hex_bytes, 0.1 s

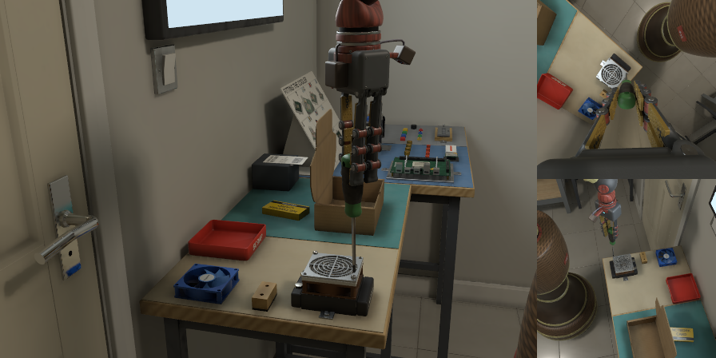R 128 246 820, 0 100 1, 42 1 -91, 31. Camera 506, -1 30 95, 100 3 0

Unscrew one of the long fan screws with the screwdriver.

8057FF809804809AAADA5
